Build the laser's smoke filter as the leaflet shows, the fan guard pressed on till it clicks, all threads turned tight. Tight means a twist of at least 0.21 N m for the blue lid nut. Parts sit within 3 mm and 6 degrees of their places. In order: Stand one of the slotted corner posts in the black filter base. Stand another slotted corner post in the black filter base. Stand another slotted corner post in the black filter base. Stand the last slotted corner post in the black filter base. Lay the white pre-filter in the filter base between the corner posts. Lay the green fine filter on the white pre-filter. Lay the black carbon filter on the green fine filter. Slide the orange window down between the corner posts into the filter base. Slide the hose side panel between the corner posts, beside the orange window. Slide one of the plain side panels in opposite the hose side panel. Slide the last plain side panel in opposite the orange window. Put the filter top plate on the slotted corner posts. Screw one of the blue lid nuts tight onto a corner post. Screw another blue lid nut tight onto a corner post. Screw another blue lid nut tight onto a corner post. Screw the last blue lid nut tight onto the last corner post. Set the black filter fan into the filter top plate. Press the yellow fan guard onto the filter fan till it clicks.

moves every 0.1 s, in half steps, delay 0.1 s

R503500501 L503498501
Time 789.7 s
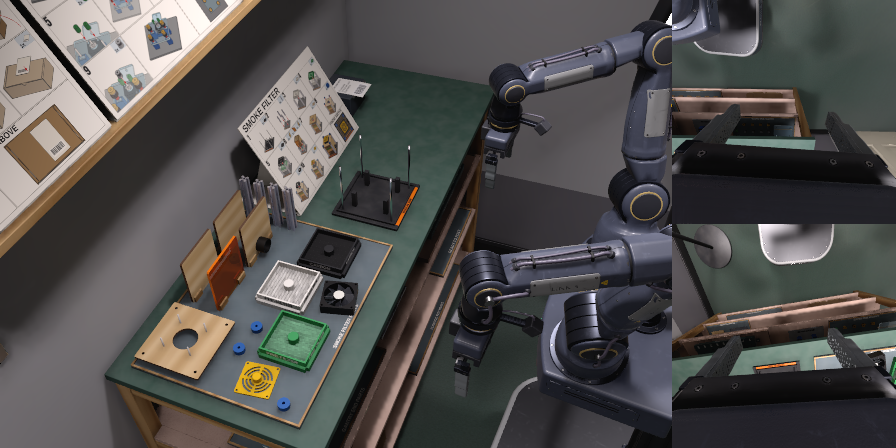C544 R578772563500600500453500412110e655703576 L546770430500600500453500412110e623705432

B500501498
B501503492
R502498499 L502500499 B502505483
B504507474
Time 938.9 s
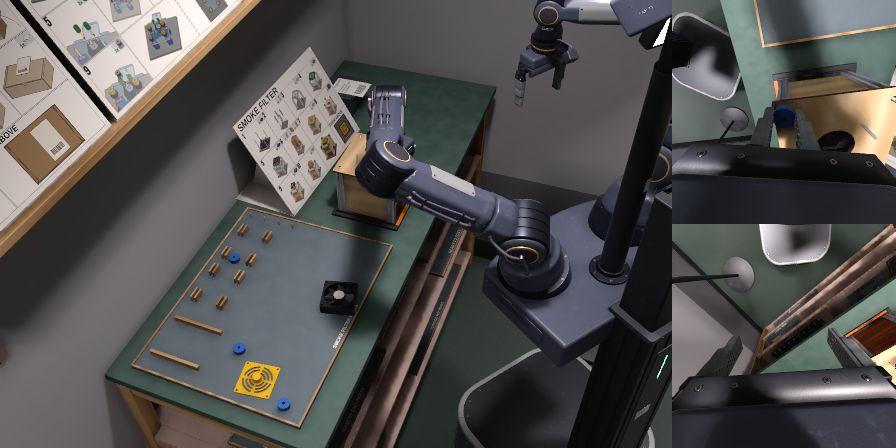C544 R610758616500600500414500449110e682690587 L518796591500600500432500573025e511726514

L501500497500606500500e481532499
L501500497500608500500
L501500497500608500500e482534500
L501500497500610500500
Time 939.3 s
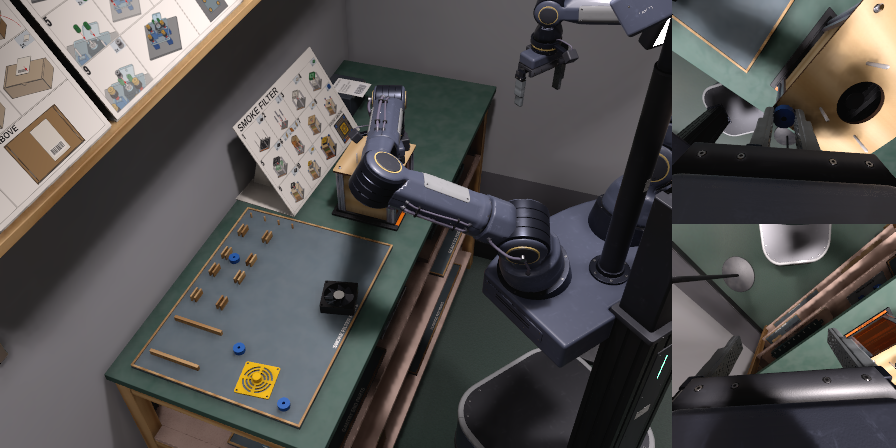C544 R610758616500600500414500449110e682690587 L518797591500600500503500600025e507732513

L502500499500606500500e485532501
L502500499502606499500
L502500499502606499500e487532500
L502500499500606500500
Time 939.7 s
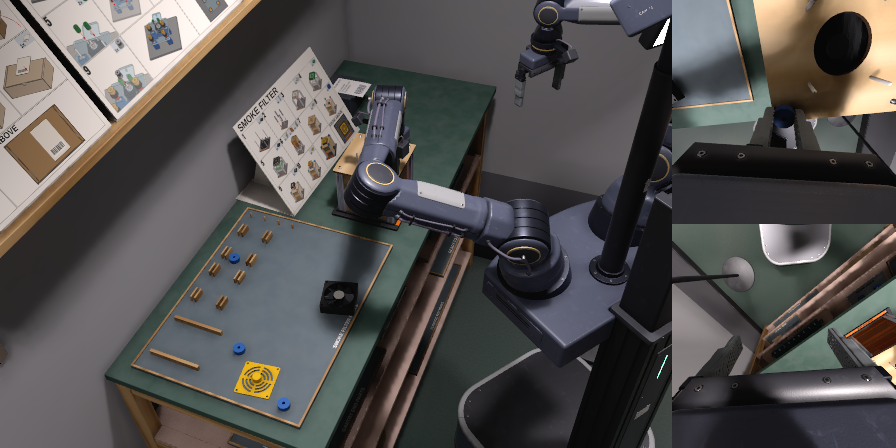C544 R610758616500600500414500448110e682690587 L518797591500600500572500570025e505738514

L502500499500602500511e488530502
L502500499502566499500
hold
L502500499500504500500
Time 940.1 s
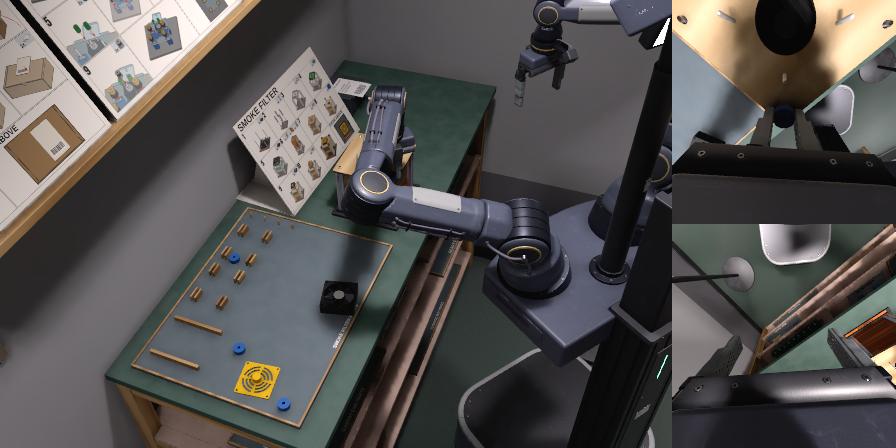C544 R610758616500600500414500448110e682690587 L518797591500600500596500528035e503742514

hold
hold
L502498499500492500500
L502496499500454500500
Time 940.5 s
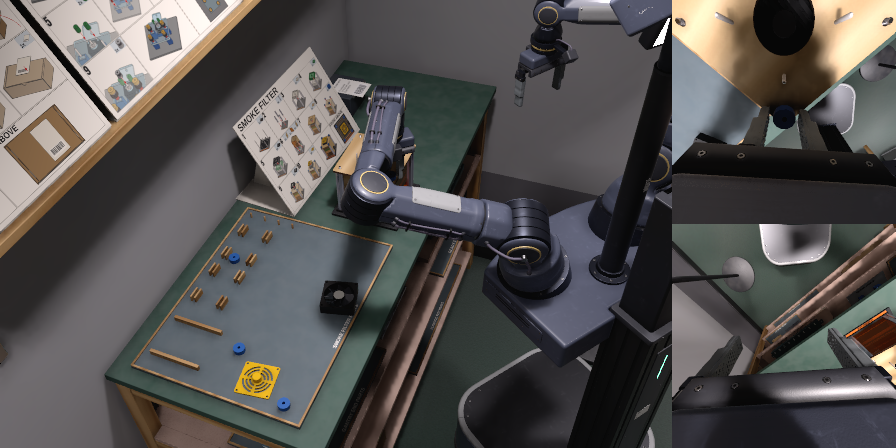C544 R610758616500600500414500449110e682690587 L518797591500600500596500530036e503742514

L502496499500412500500e508478498
L503496501501390502500
L502498499500386500500e512472498
L504498498500386500500
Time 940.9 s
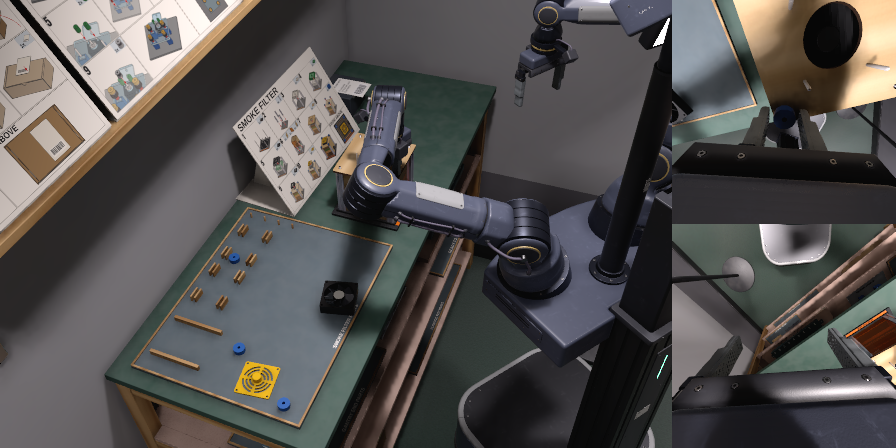C544 R610758616500600500414500449110e682690587 L518796591500600500553500585036e505736513

L502498499500388500500e513472500
L502498499500386500500
L502500499500386500500e514472501
L504498498500386500500
